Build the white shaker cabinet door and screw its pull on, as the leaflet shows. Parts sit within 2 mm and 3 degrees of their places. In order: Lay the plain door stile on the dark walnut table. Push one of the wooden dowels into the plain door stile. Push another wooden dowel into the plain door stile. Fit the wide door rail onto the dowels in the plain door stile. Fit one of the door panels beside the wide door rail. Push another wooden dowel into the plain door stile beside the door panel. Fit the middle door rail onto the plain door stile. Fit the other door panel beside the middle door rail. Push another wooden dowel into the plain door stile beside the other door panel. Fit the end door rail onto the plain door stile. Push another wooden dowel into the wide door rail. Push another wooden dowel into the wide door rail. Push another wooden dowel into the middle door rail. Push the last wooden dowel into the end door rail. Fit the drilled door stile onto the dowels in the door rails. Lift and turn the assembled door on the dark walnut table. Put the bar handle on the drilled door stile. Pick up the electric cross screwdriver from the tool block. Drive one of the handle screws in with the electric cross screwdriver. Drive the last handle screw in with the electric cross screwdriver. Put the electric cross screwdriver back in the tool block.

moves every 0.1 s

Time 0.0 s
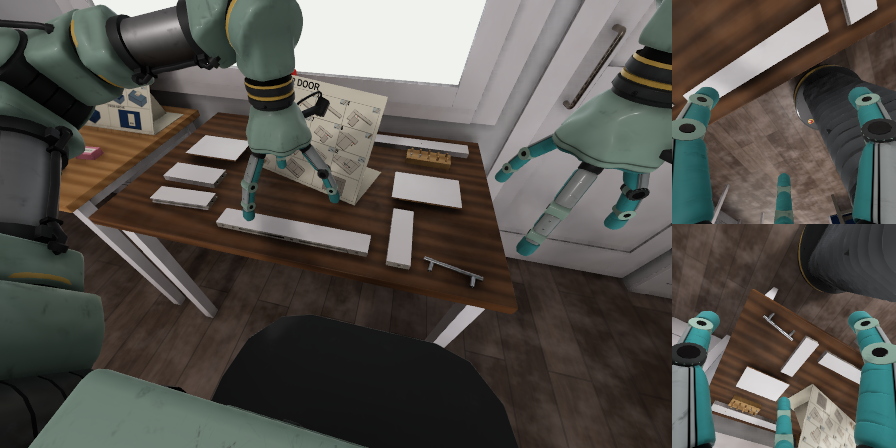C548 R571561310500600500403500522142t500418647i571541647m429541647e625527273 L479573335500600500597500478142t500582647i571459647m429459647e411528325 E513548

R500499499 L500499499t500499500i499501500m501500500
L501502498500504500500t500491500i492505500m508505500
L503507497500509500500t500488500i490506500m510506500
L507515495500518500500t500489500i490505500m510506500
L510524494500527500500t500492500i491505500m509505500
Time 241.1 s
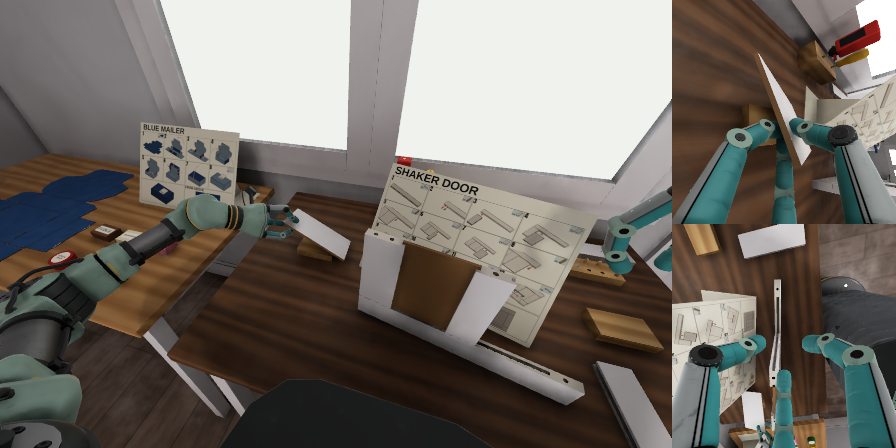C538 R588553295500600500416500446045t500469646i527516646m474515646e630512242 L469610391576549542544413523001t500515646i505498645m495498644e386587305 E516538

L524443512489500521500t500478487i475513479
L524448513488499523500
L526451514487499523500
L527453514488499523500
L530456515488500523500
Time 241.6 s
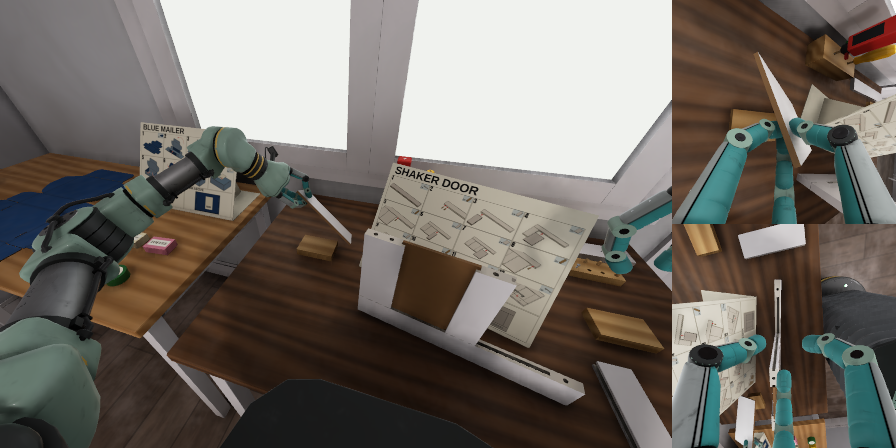C538 R588553295500600500416500446045t500469646i527516646m474515646e630512241 L478592396557576531566435537001t500514646i505498645m495498644e400568323 E516538

L532459516488500524500
L534461516488500524500
L533463516488499523500
L528468513490499519500
L522475509493499514500
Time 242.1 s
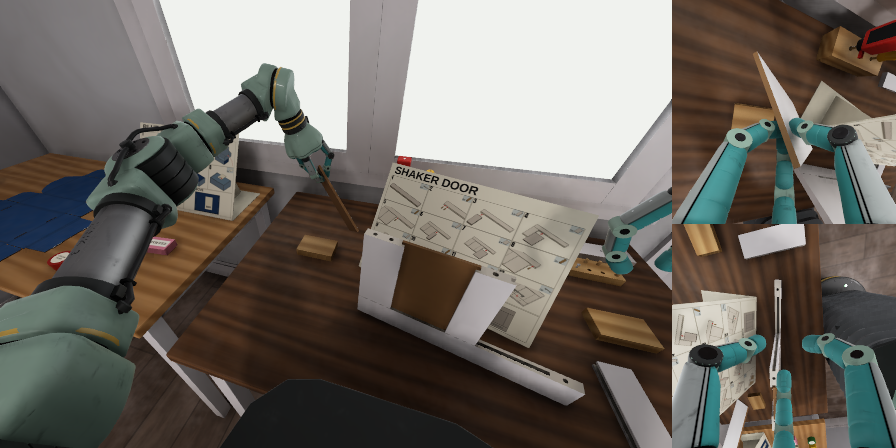C538 R588553295500600500416500446045t500469646i527516646m474515646e629512241 L490579402532593517582464545001t500514646i505498645m495498644e430544335 E516538

L513483504496500509500
hold
hold
hold
hold
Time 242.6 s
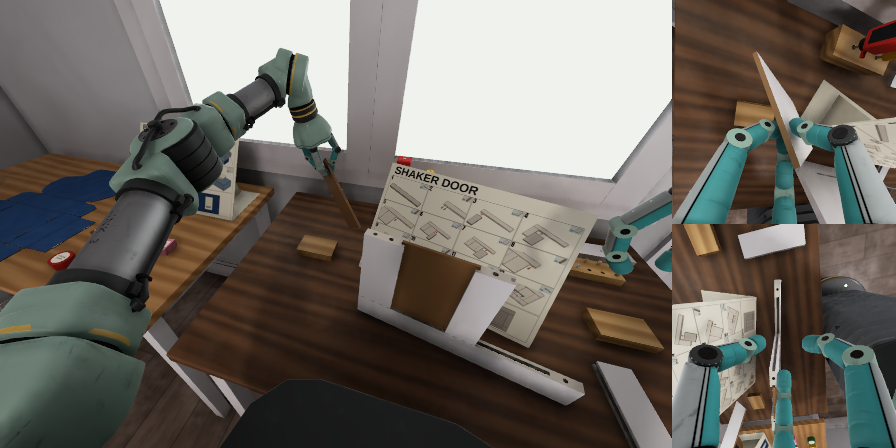C538 R588553295500600500416500446045t500469646i527516646m474515646e630512241 L492576403526595515584470546001t500514646i505498645m495498644e442538336 E516538

hold
hold
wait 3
L496489496
L493477494
L487458489500499499500
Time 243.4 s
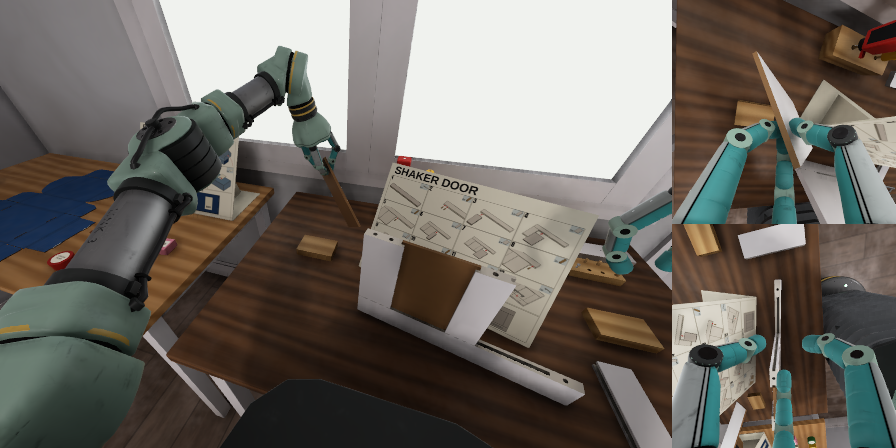C538 R588553295500600500416500446045t500469646i527516646m474515646e630512241 L492574403526595515584470546001t500514646i505498645m495498644e441537335 E516538

L483445483499498500500
L478441473498496501500
L475445461496493502500
L473458448494489503500
L473472438493486504500
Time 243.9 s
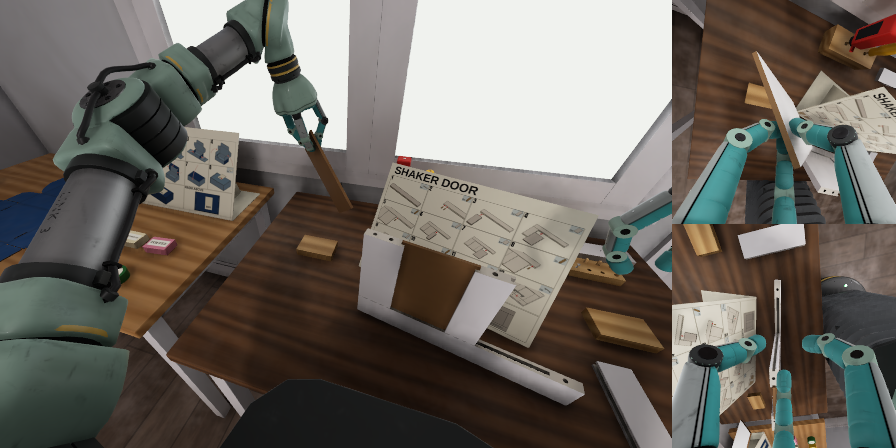C538 R588553295500600500416500446045t500469646i527516646m474515646e629512241 L484554393524596514581473552001t500514646i505498645m495498644e432524331 E516538

L473486432492483505500
L474495429492482506500
L475499427492481506500e458503486
L476501427492481506500
L476502427492481507500
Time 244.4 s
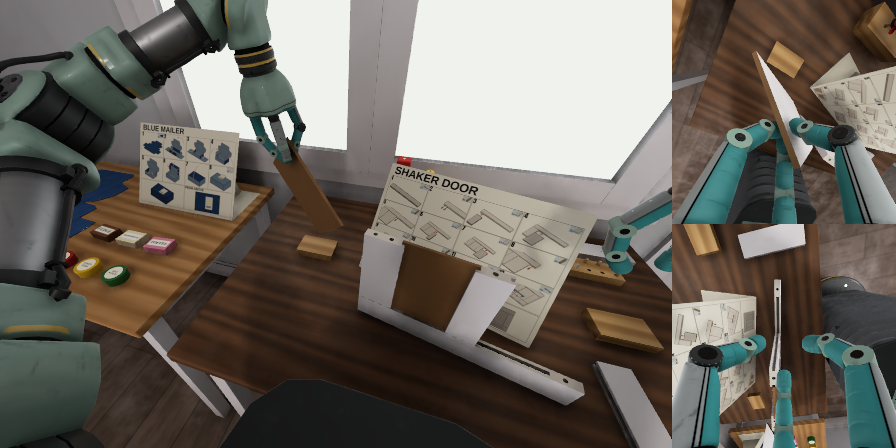C538 R588553295500600500416500446045t500469646i527516646m474515646e630512241 L475551369515598509569483570001t500514646i505498645m495498644e413523324 E516538

L476502427492481507500
L477502428493481507500
L478502430494481507500
L481502440495484506500
L485501453496487505500e487496489
